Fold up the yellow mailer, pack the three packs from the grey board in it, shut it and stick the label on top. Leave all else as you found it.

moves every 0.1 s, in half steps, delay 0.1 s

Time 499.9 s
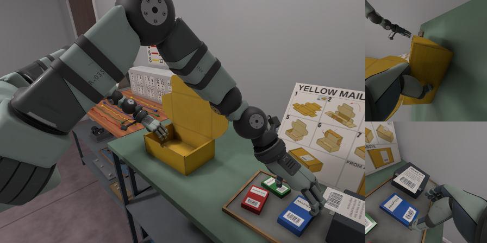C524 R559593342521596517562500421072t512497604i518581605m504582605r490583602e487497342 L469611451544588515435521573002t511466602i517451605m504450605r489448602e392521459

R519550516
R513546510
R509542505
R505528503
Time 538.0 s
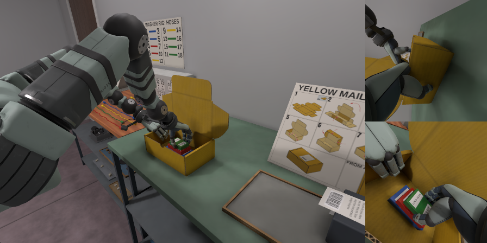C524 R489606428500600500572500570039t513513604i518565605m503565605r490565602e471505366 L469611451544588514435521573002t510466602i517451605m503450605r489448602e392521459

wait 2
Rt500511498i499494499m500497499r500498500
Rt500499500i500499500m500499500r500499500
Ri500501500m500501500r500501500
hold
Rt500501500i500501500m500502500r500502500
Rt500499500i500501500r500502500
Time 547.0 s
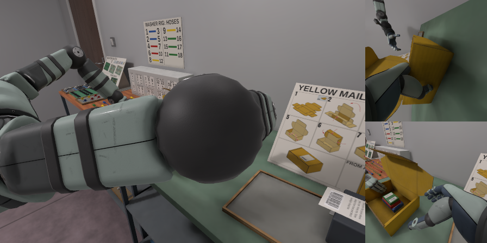C524 R524577391440570538554501584071t513497605i518580606m503581605r489582602e505523293 L469612451544589514435521573002t510466602i517451605m503450605r489448602e392521459

R576506557512522519500
R583506568513522517500
R585506572515522518500
R565506574514520515500
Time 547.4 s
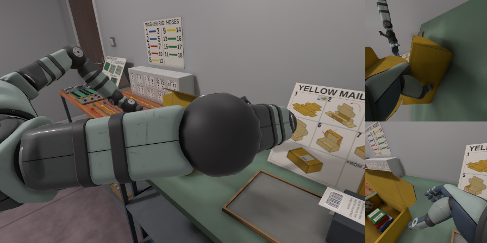C524 R541578403436555554566503575071t513497605i518580606m503581605r490582602e509534309 L469612451544589514435521573002t510466602i517451605m503450605r489448602e392521459

R535508574510516511500
R499504572506510506500
R470502562
R466502542 L493536503
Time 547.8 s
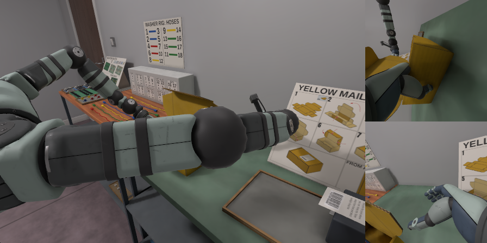C524 R546578418437546563572504569071t513497605i518580606m503581605r490582602e509539320 L469612451544589514435521573002t510466602i517451605m503450605r489448602e392521459

R481502521
hold
hold
hold
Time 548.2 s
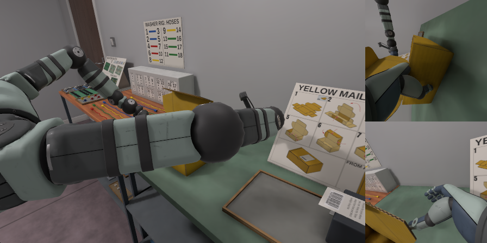C524 R542579421438546563572504569071t513497605i518580606m503581605r490582602e509538321 L469611451544589514435521573002t510466602i517451605m503450605r489448602e392521459

hold
R501502503
R500502504
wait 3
R488498488506500494500
R475494476513500487500e505498445
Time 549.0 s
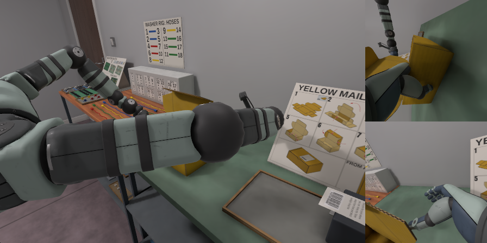C524 R542579422438546563572504569071t513497605i518580606m503581605r490582602e509538321 L469611451544589514435521573002t510466602i517451605m503450605r489448602e392521459

R467494469515498483500e500502433
R465496472515498483500
R461500475514500485500
R459504478515500486500t499499499
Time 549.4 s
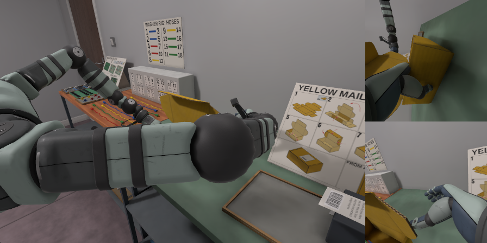C524 R536577415443547568572487569069t513499605i518580606m503581605r490582602e510538306 L469612451544589514435521573002t510466602i517451605m503450605r489448602e392521459

R455506485512498488500t500498499
R454510491t500496499
R455508506495500504500t500494499
R458508519487500513500
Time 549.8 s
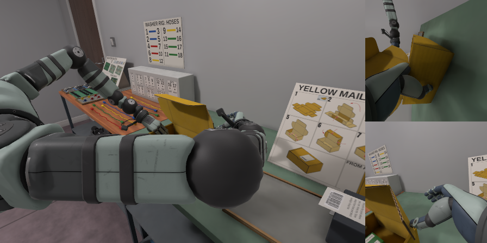C524 R528578412446546571570478568067t512501605i518580606m503581605r490582602e509539301 L470611451544589514435521573002t510465602i517451605m503450605r489448602e392521459

R465502531482500519500t501494499
R472500539481500521500
R476498544482500519500t502495499
R479498543486500515500
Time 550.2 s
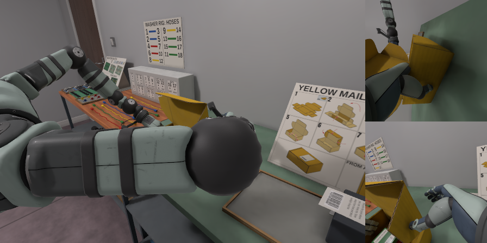C524 R520578417440547565572495569071t511497604i518580606m503581605r490582602e509535306 L470612451544588514435521573002t510465602i517451605m503450605r489448602e392521459

R486498531492500509500t503498500
hold
Rt503500501
Rt503502501
